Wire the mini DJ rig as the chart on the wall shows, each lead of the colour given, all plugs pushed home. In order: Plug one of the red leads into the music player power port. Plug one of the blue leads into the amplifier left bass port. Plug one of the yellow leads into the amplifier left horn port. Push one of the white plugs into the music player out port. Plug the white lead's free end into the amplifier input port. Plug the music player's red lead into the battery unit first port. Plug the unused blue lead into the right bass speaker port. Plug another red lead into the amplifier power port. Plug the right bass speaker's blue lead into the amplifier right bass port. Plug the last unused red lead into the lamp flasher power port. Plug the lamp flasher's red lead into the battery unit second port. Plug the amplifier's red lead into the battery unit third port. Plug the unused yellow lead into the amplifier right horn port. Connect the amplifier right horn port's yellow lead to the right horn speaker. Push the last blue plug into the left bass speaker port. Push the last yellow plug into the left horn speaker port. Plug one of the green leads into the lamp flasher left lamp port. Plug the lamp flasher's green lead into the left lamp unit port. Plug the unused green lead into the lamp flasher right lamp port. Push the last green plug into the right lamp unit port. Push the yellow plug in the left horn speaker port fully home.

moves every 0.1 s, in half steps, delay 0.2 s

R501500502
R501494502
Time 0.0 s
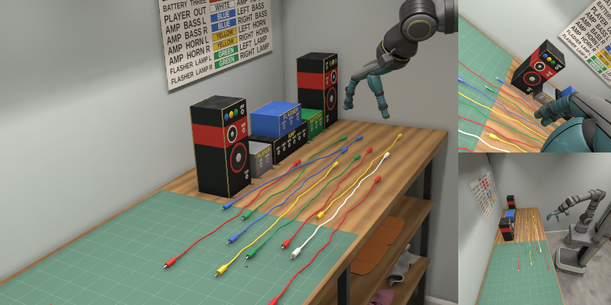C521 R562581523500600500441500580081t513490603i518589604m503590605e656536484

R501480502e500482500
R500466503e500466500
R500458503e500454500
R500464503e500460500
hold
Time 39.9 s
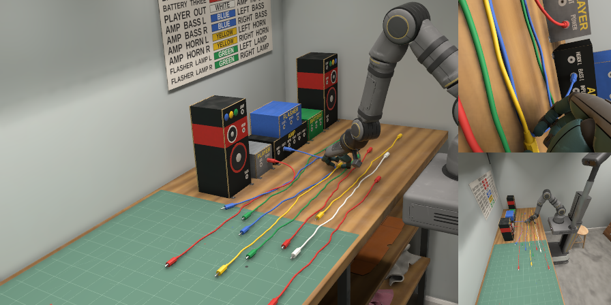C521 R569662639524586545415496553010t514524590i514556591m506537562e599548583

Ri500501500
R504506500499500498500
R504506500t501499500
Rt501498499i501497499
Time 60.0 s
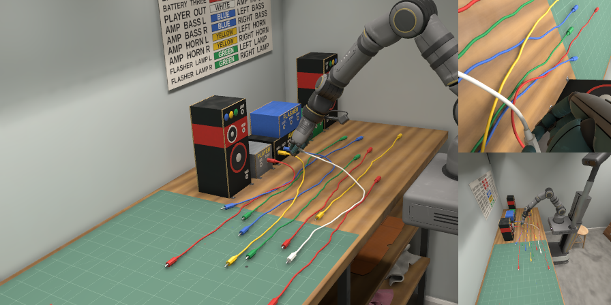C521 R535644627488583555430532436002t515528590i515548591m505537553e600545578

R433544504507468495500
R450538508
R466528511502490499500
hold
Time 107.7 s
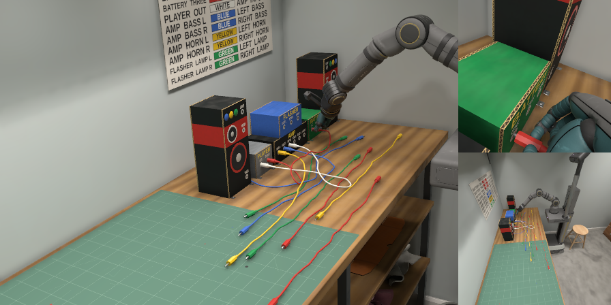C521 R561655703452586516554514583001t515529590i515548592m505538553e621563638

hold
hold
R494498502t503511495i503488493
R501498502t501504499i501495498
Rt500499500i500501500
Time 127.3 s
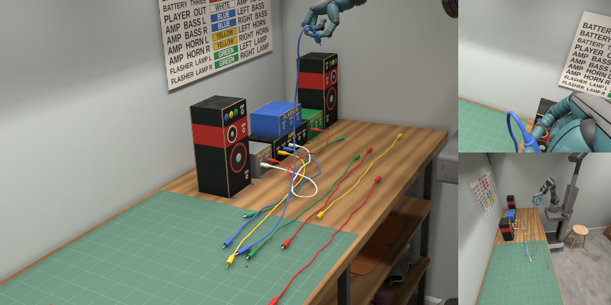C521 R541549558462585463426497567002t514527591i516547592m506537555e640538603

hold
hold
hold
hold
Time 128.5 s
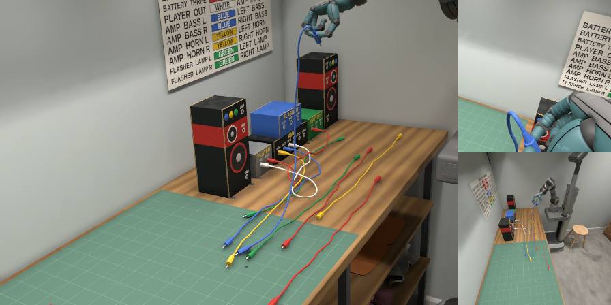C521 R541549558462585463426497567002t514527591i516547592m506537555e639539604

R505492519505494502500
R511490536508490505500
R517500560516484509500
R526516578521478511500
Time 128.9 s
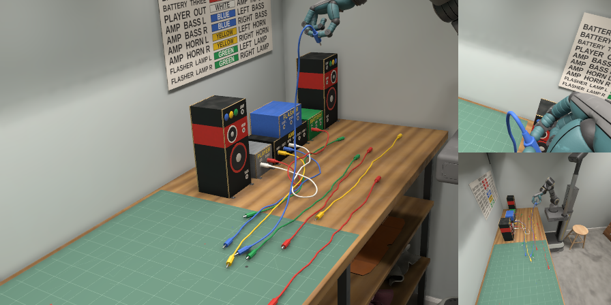C521 R542549559462585463425495566002t514527591i516547592m506537555e636540608

R530534587526476512500t501504499
R531544591528476511500t501505498i501495497e605464536
R530554593531476510500t501506498i501494496m500500499e592476537
R529560598533478509500t501507497i501493496
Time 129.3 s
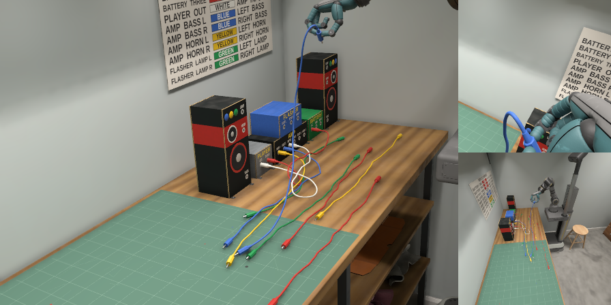C521 R545551571460586469419483556002t514527591i516547592m506537555e647535616

R530562606537478508500t501508497m500500498
R534562611539476509500
R537562614541476508500t501505498i501495497
R539564613545476507500t501504499i501496498
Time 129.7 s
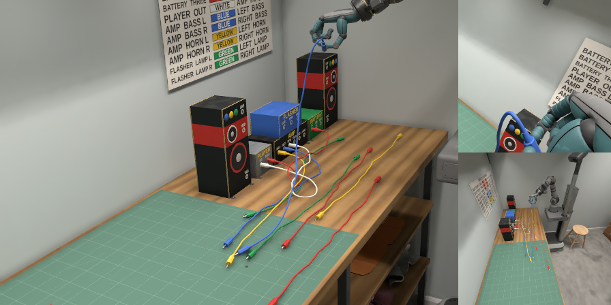C521 R550561586459589480414470541002t514527591i515547592m506537553e660532624

R539566613546478504500m500500501e556528571
R537568612548480504500e557526556
R537570612548482502500m500500502e555526546
R536572610549482499500e552524538
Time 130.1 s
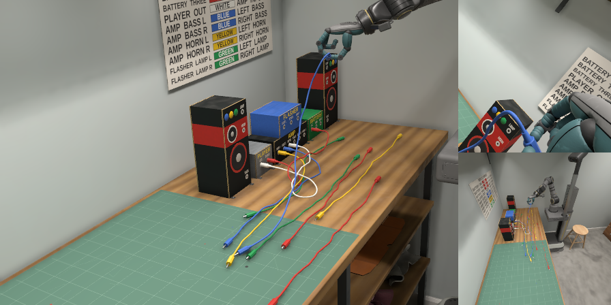C521 R556571604457590496411458520002t514527591i516548592m506537553e668536638

R536572610549484495500
R534574611549486493500
R534574611550486490500
R534574611548488487500
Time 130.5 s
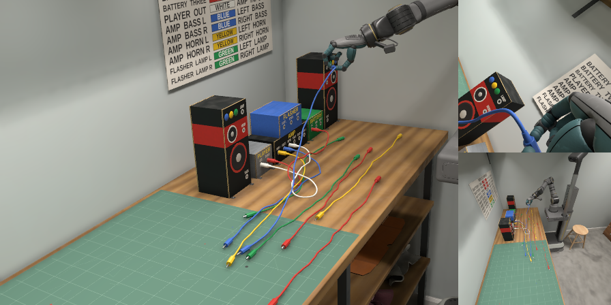C521 R560581620456589514411455502002t514527591i516548592m506537555e677540645

R534574611547488483500
R534574611546488481500
R532576610545488477500
R532576610544488473500
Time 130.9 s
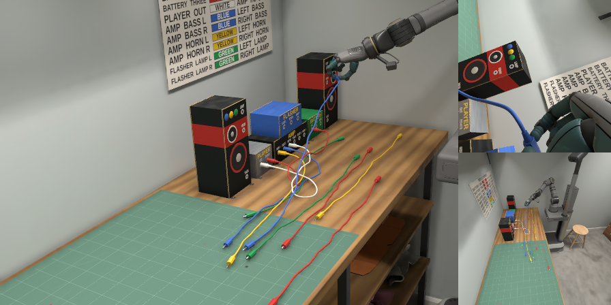C521 R567594640460584536408464482002t514527591i516548592m506537555e683542647

R532576612540488470500
R532576612537486467500t501505498i501495497
R530576612534484466500t501506498m500500499
R530576612533484462500t501507497i501494496e425468453
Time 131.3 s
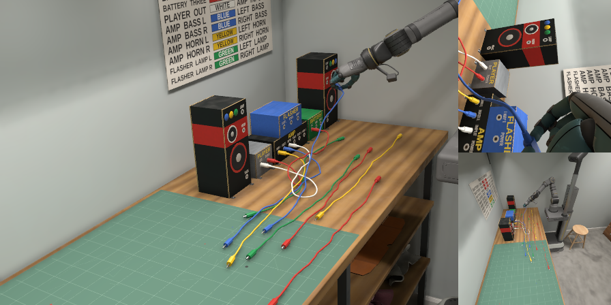C521 R572606658469579553406483469002t515527591i516548592m506537555e683541645

R530574611529482462500i501493496m500500498e409470448
R528566607525482463500t501508496i501492495e403480455
R528560607523480464500e408496476
R529562609520478463500
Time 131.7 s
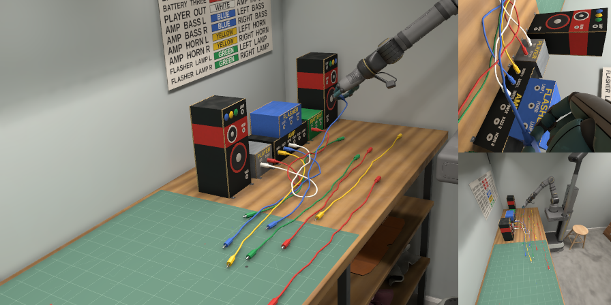C521 R577619676478574564409508459002t515528591i516547592m506537553e673537639

R532568612517476460500
R531576614515474458500
R532578616512472457500
R530580617510470458500
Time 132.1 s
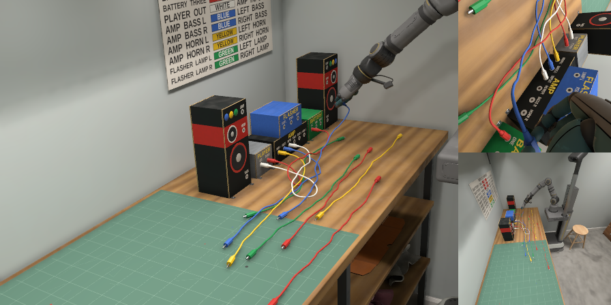C521 R581629693484571569419530450002t515528591i515547592m506537553e660538638

R525580614506468459500
R519580610503466463500
R512576604500468466500
R505568590500472472500
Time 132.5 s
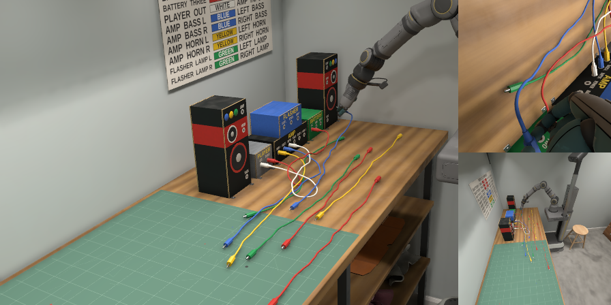C521 R585641711487570570437549439002t515528591i515547592m506537553e649547647

R497558573499478479500
R489544553500486487500
R487532535
R490518519
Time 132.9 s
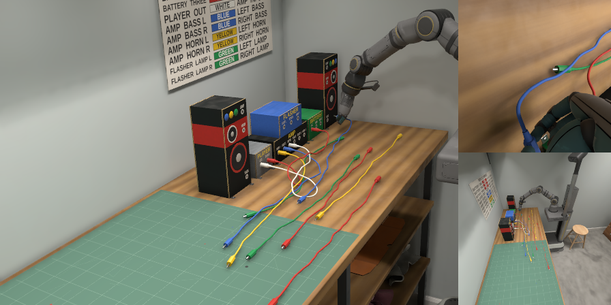C521 R586652725488573567455557431002t515528591i515547592m506537553e642563657

Rt499506497i501494497m500501500
R497502503t499504498i501496498
Rm500500501
hold
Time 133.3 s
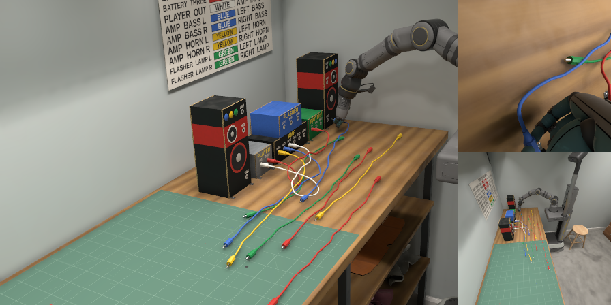C521 R584656729488573567458557430002t515527591i515547592m506538553e639570660

Rm500499502
hold
hold
hold
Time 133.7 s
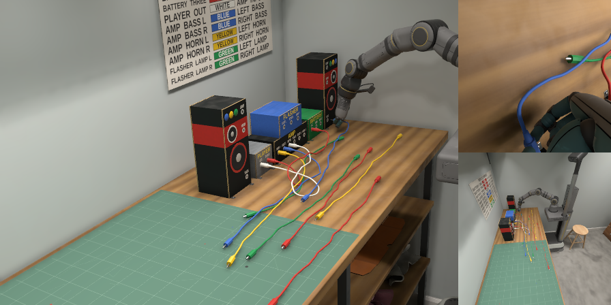C521 R584656729488573567457557430002t514527591i516548592m506537554e639570660

hold
hold
hold
R494500502499508498500
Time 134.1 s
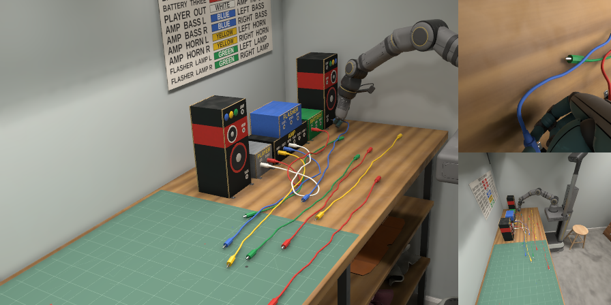C521 R584656729488573567457557430002t514527591i516548592m506537555e639570660

R489500504499514496500
R487500505499514496500
hold
R493500505
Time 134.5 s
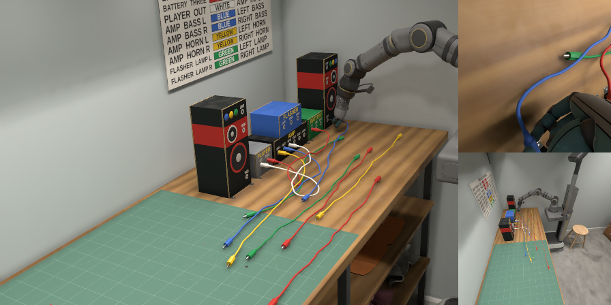C521 R583656729492573567455557432002t514527591i516548592m506537555e638571660

R493498505
R491500505
R491498505
R493500505
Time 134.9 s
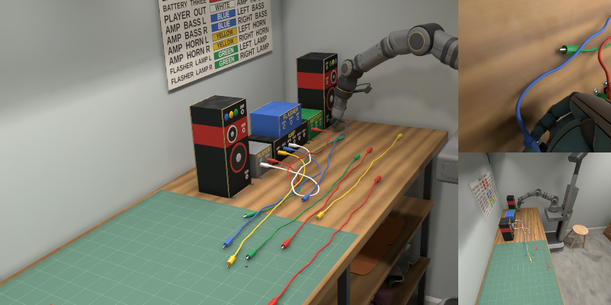C521 R582656730494574567454558433002t514527591i516548592m506537555e637573659

hold
hold
hold
Rt501505498
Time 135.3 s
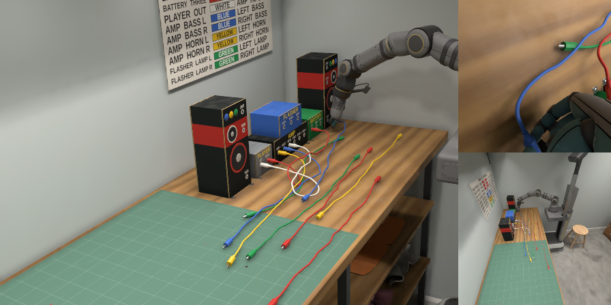C521 R581656730494574567454558433002t514527591i516548592m506537555e636575660

Rt501506497i501495497m500500499
Rt501507497i501494497
Ri501493496m500501498
Rt500505498i500495497
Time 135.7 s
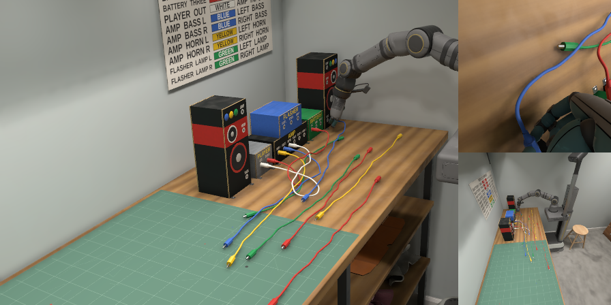C521 R581656730494574567454558433002t514528590i516548592m506537554e636575660

Rt500504499i500496498m500501500
Rt501505498m500500501
Ri501494497
Rt501508497i501493496
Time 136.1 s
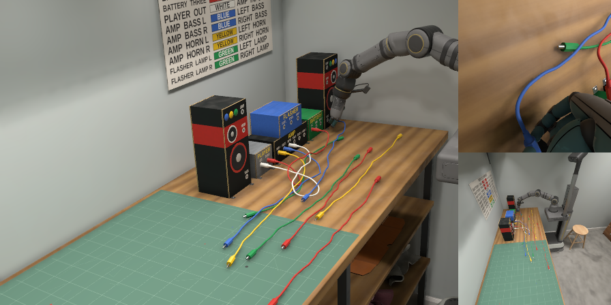C521 R581656730494574567454558433003t514527591i515548592m506538553e636575660

R497500503t501512494i502489493
R494500506t502515492i503486491
R492500507t502516491i503485490m500500499
R490500508
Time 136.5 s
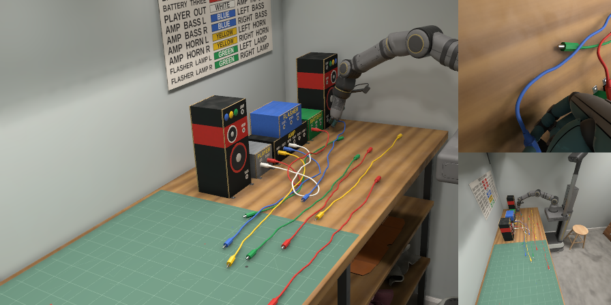C521 R581656731494574567454558433002t514528590i517548592m506538554e636575660

R488498509t502515492
R488498509
R488496509
R486498509
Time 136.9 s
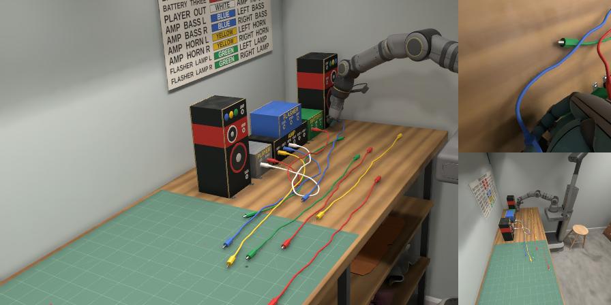C521 R580656731494574567454558433002t514528590i516548592m506538553e635577660

R485498512
R485498512
hold
hold
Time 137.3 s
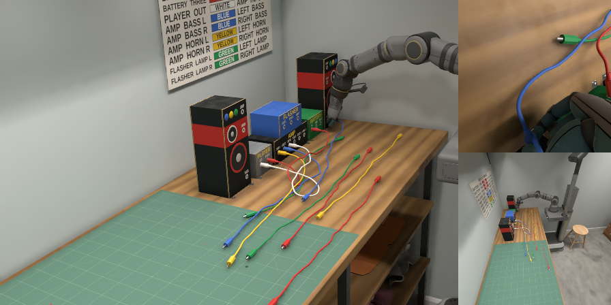C521 R579656732494574567454558432001t516529589i516548592m506538553e635579660

hold
hold
hold
hold
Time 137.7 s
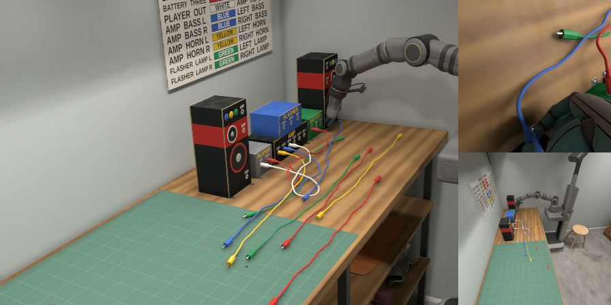C521 R578656733494574567454558433001t516529589i516548592m506538553e634581661

R497498503t499510496i502489493
R501498504t500503499i501496498
Rt500499500i500501500
R501498502t500498500
R501492497t499498500i499502500
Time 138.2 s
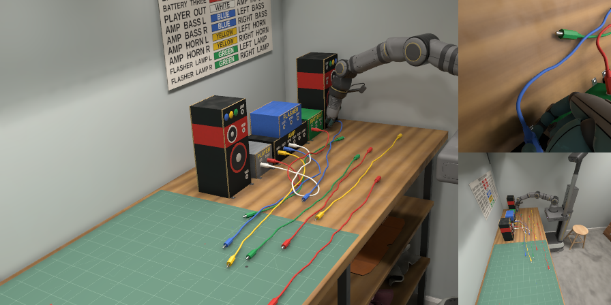C521 R578656733494574567454558433002t516529589i516548592m506538553e634581660

R503482486t499497500i499502500
R507470472498504501500t500498500
R508460459497508503500i500501499
R511458447492520507500t500498500i500504499m500499503
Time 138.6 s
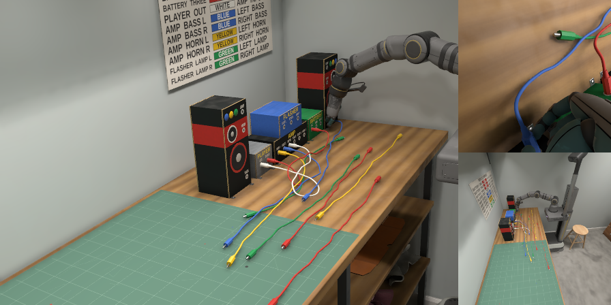C521 R578655732494573568454558433006t516526589i515552592m506538553e635579660

R513456442489530510500t499498501m500500505
R515460437488540513500i499503500m500500505
R517464434488544515500t499499501m500500505
R518468432488544515500m500500504
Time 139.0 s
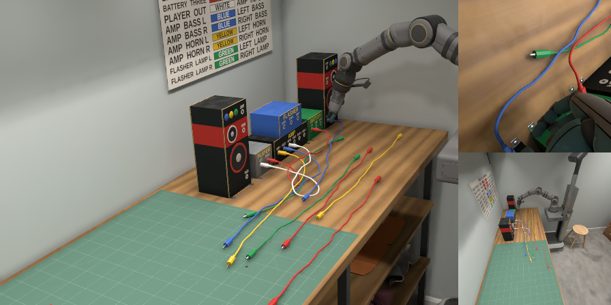C521 R580648724498576565444553436009t516524590i515555591m506537556e637567656

R520472431489544517500m500499504
R521476430489544517500
R521480430490544519500
R521482430492544518500
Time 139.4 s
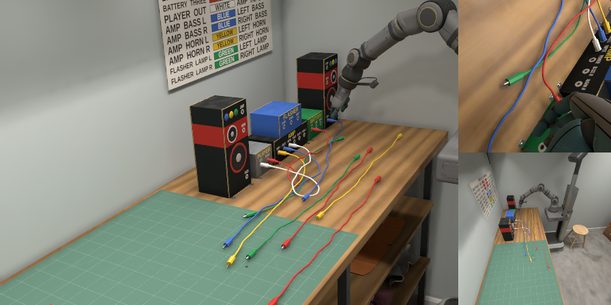C521 R583643713506580560426544450010t515524590i514556592m506537561e640555649

R523486428494544519500
R523488428494544519500
R523490428496546518500
R523492428497546520500
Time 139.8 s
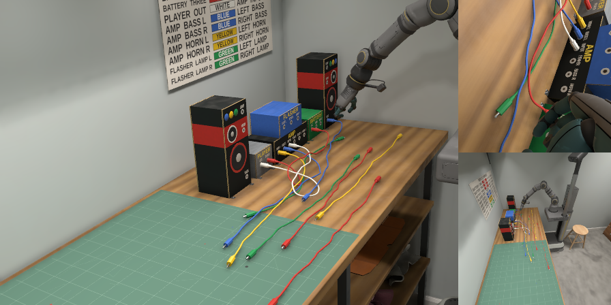C521 R586641701512583555411534468010t515524590i514556592m506536562e644545642

R523496428499546520500
R523498428501544519500
R523502428501544519500
R523504428502544518500
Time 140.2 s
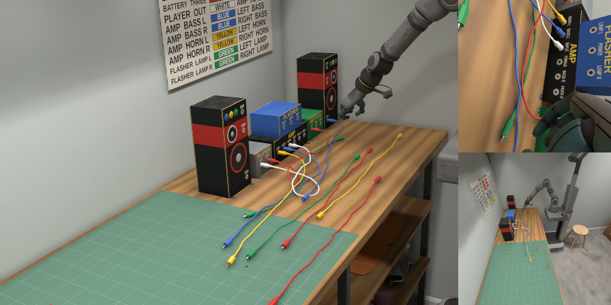C521 R590640690516585550403523491010t515524590i514556592m506536562e648539633

R523508428503544520500e515482460
R525512427505544519500e512488468
R523518430507544519500e506492476
R523526434508544516500e488500485
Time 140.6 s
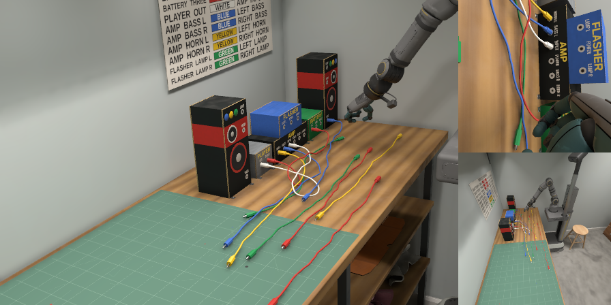C521 R593640678518586547402512515010t515524590i514556592m506536562e651535625

R520536444508544516500e473510495
R515542460509538514500
R510542475509532512500
R507532489
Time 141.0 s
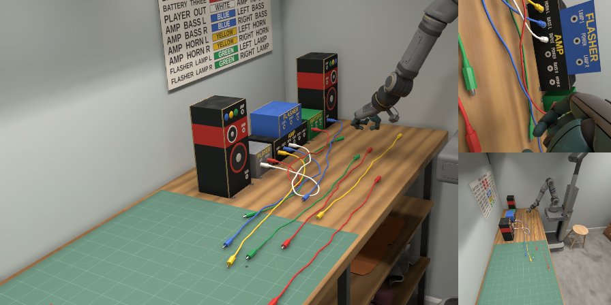C521 R597644668521586546408502539010t515524590i514556592m506536562e650535622

R502518495
R500506500501504502500
hold
hold
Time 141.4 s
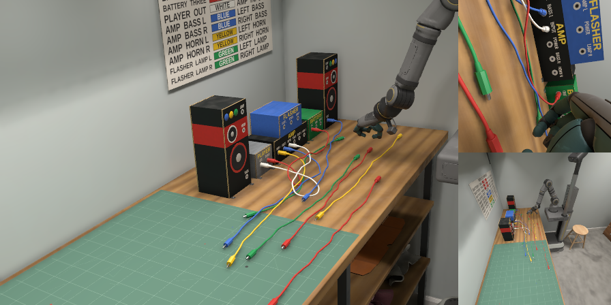C521 R598649665523586546413497549010t515524590i514556592m506536562e644538624

R501500502
R501510502
R501528504
R502548506
R502562506
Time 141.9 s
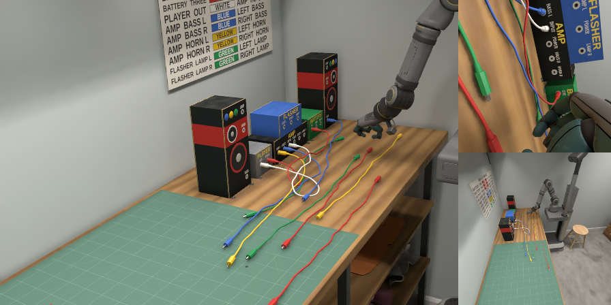C521 R598649665522586546413496549010t515524590i514556592m506536562e644538624

R502562506
R501552504
R501536504
R501520502
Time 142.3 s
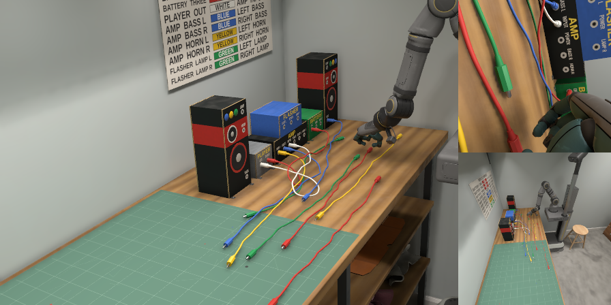C521 R598658666523586546413496549010t515524590i514556592m506536562e637543629

R501508502500500500500
Rt500499501
hold
Rt500504501i500495500
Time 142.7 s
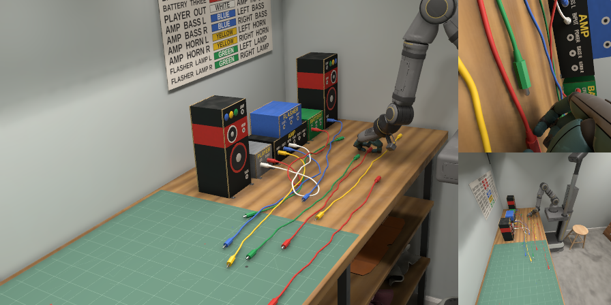C521 R598662666523586546413496549009t514524590i514556591m506536562e634546631

hold
Ri501495500
Ri501495500
Ri501495500
Rt501501500
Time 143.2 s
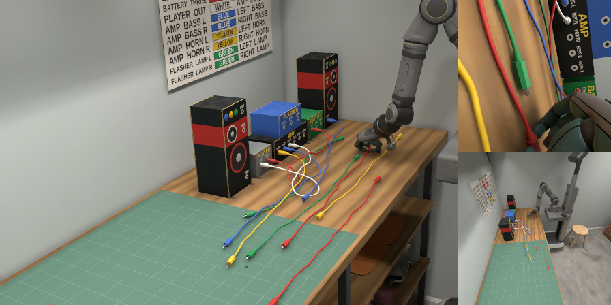C521 R598662666522586546413496549004t514527590i515552591m506536562e634546631

Rt501498500i500499500
Rt501502498i500497498m500500499
Rt502505497i501495497m500500497
R502504499i501494497
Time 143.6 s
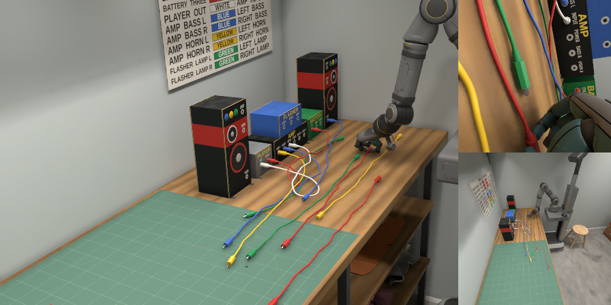C521 R598662666522586546413496549003t514527590i515550591m506536562e634546631

Rt501506498i501494498m500500497
Rm500500497
R502500499
R500496500t501506498i501493498m500500497
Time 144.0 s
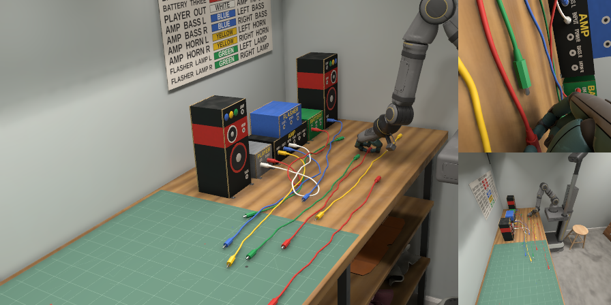C521 R598662666522586546413496549002t514528589i515549590m506536559e634546631

R499486498
R499474496
R498460494t501505499i501495498m500500498
R498450494t501503499i501497498
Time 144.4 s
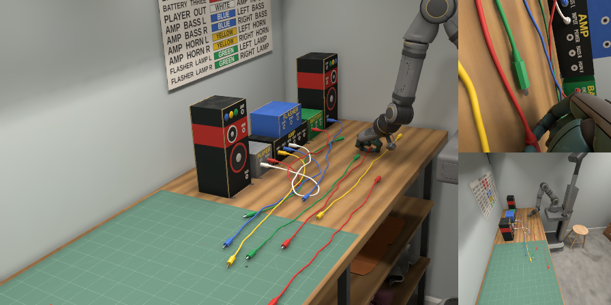C521 R598661666523586546413496549002t514528590i515548591m506536556e634546630

R496444495m500501499
R496448495t500503499
R497460497i500497499
R499476498
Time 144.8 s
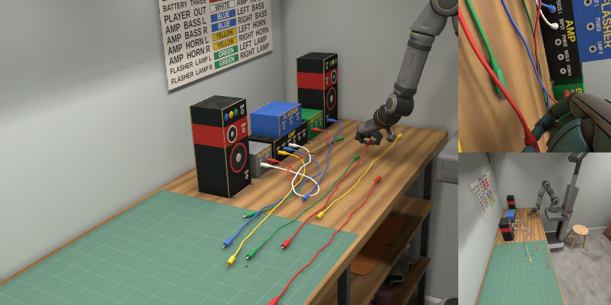C521 R598654665523586546413496549002t515528590i516548591m506537554e639541627

hold
hold
hold
hold
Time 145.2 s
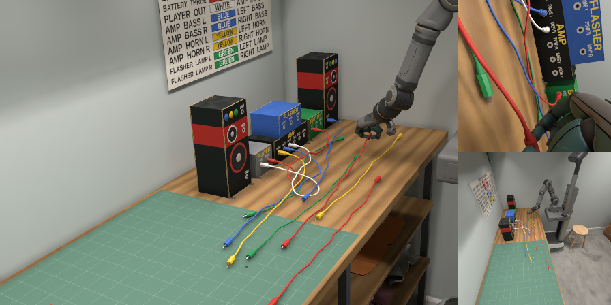C521 R597650665523586546413496549003t514528590i515548592m506537554e643538624

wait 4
R492486503501490504500
R485468505505480509500
R471452508509468514500
R458446513511460517500
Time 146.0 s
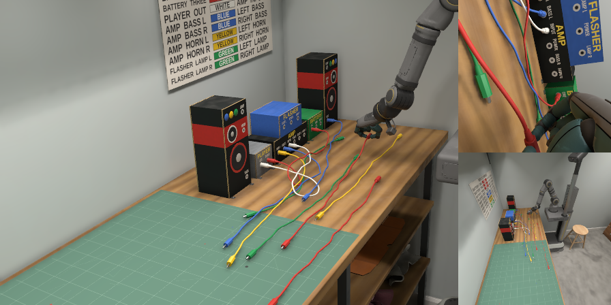C521 R597649665521586547412496547003t514528590i515548592m506537554e644538624

R445450514512456517500
R443456512512454517500i501496498
R447468507512452515500t500504498
R454478502511452513500t500503499
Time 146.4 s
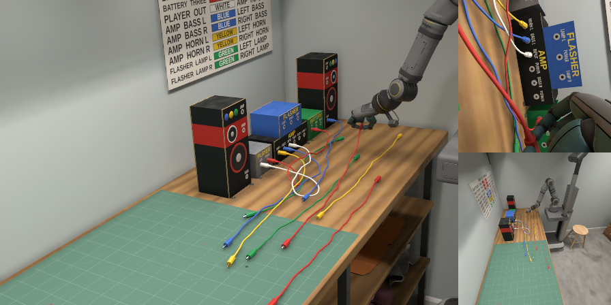C521 R591642667506584554406487531003t514528590i515548592m506537554e649535623

R458490496512452510500t501504498
R457496494512450509500t501505498i501495497m500500499
R456502495511448507500t501506498i501494497
R452504498508448505500t501506497i501494496
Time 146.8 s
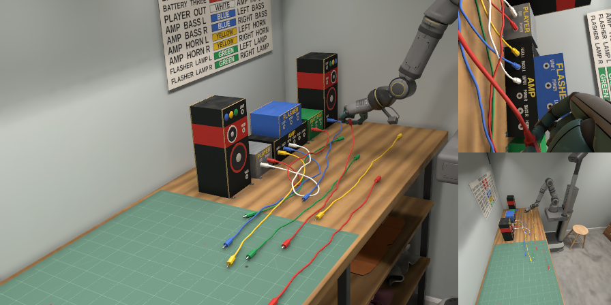C521 R581637667483579558402478501002t514528590i516548592m506537554e650535625

R448510502507448502500t501507497i501493496
R444512505504448499500
R443516508503448497500t500508497i501492496
R442518510500448494500
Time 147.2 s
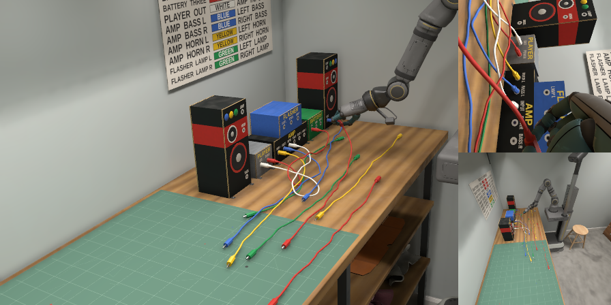C521 R573638667465576555407476473002t514528590i515548591m506537553e648538631

R442524510499448492500
R443526512496448489500
R444530516495448487500
R447532519493450486500
